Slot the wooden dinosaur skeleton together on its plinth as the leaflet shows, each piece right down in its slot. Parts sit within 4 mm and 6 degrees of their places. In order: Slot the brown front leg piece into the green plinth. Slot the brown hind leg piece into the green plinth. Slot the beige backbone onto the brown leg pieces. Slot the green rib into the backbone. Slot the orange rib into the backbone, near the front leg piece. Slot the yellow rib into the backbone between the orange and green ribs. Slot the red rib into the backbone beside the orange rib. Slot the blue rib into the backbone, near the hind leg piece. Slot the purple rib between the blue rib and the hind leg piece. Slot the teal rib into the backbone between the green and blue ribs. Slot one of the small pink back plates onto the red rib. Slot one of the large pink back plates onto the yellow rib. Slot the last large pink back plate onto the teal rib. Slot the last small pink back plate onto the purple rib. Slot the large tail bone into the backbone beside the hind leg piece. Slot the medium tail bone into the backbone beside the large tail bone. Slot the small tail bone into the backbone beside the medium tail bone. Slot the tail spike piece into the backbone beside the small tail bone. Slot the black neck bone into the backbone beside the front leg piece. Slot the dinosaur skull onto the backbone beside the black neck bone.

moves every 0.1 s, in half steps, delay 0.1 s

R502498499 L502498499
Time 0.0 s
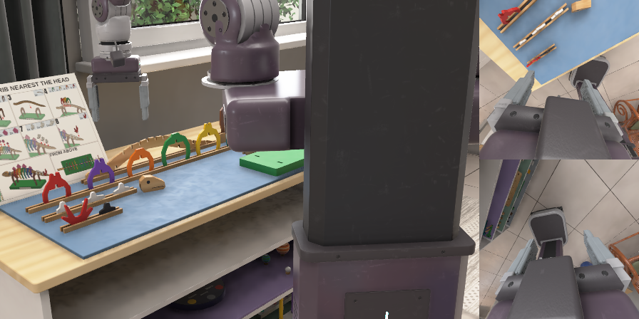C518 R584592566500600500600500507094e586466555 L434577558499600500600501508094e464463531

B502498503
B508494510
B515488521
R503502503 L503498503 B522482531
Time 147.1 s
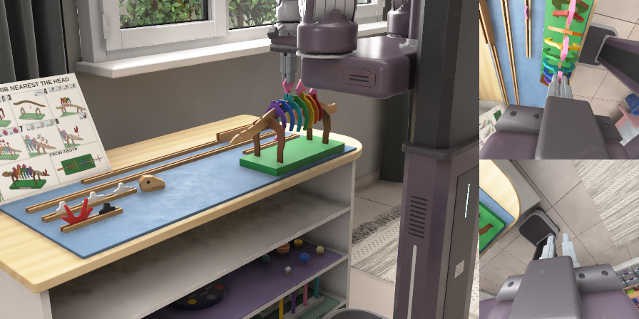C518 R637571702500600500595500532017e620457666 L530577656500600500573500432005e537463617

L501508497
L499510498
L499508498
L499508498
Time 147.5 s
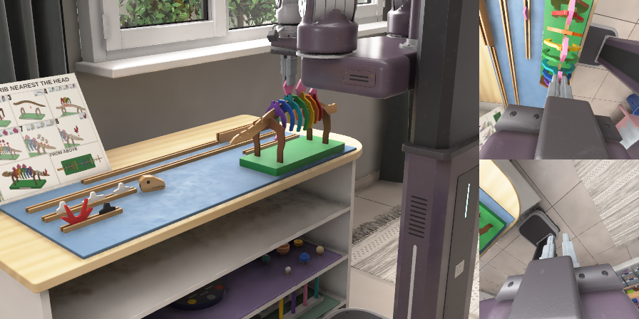C518 R637571702500600500595500532017e620457666 L530579656500600500573500431005e537464618

L499508498
L499508498
L499508498
L499506498
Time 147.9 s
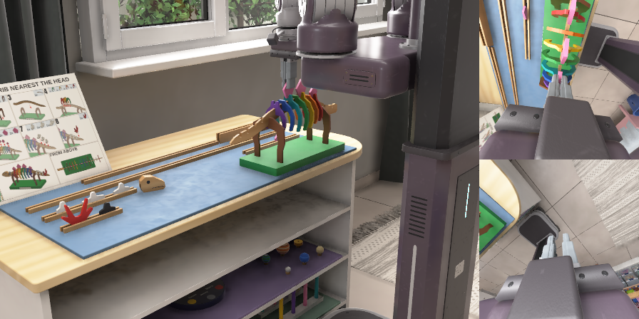C518 R637571702500600500595500532017e620457666 L530581656500600500573500431005e537465620

hold
L501500497
hold
hold
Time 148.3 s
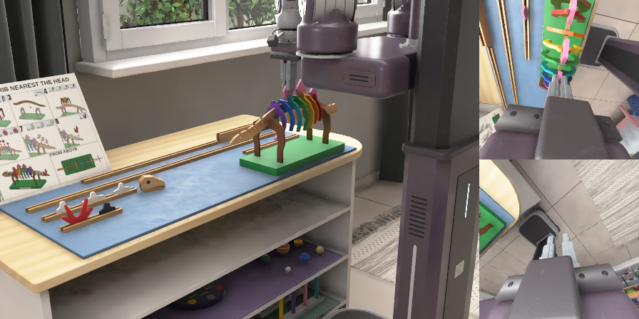C518 R637571702500600500595500532017e620457666 L531582656500600501573500431005e537466620

hold
L499500498500500500514
L499500498500500500511
hold
hold
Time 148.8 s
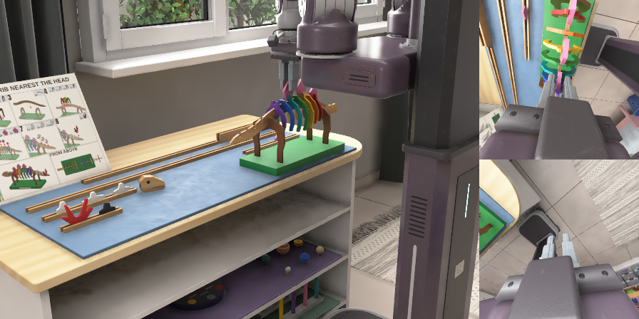C518 R637571702500600500595500532017e620457666 L531582656500600500573500431017e537466620

hold
hold
L499486498
L499466498
L499454503
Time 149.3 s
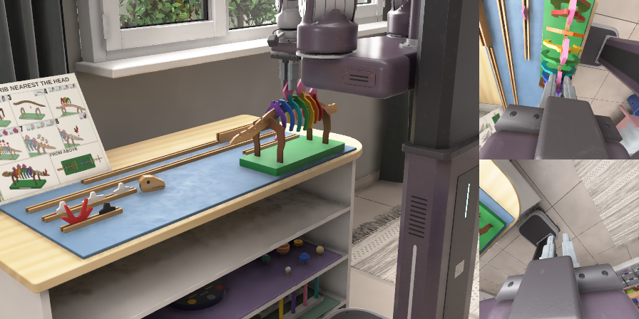C518 R637571702500600500595500532017e620457666 L531581656500600501573500431016e537465620

L501452513
L501470537
L502496566
L503524591
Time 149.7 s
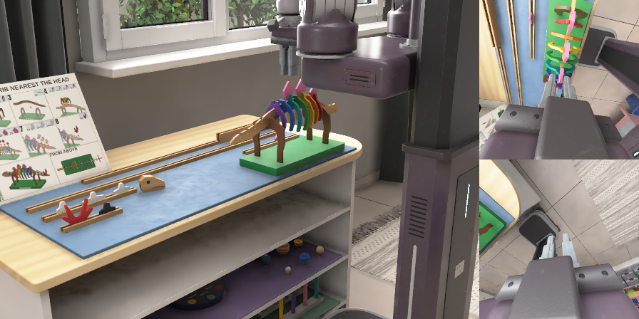C518 R637571702500600500595500532017e620457666 L531572660500600501573501431016e538461617

L502546601
L504564600
L504574596502498499500
L504582588
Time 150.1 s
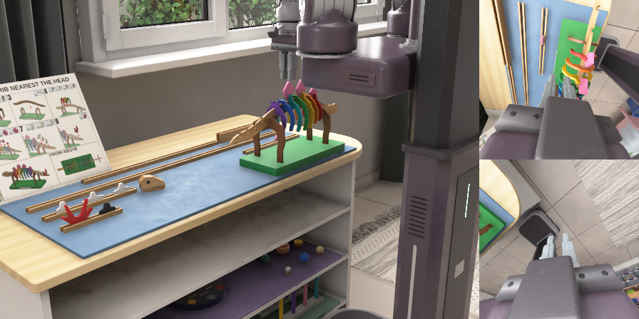C518 R637571702500600500595500532017e620457666 L532581682500600499573500431016e538476633

L504590581
L504594570
L502596555
L502588538
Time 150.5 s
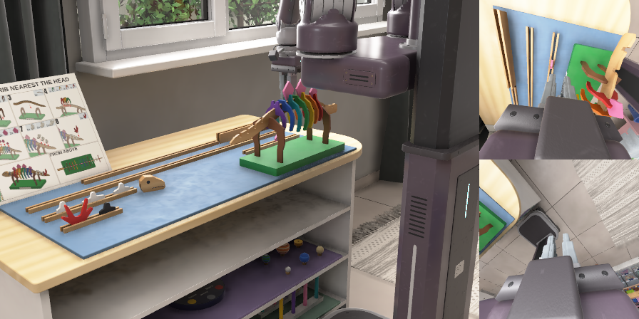C518 R637571702500600500595500532017e620457666 L533600700500600498573499432016e538500647

L502574522
L499556510
L499536503503500501500
L500520500
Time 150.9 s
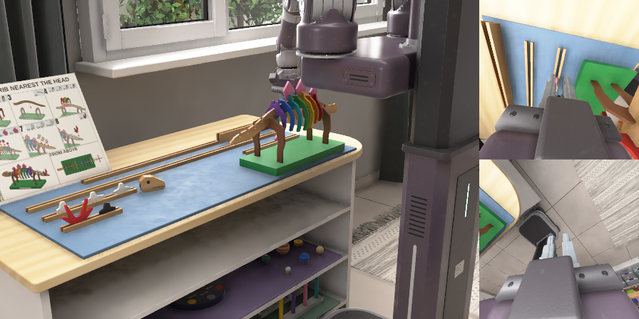C518 R637571702500600500595500532017e620457666 L533617706500600499573499432016e538520650

hold
hold
hold
B500504500
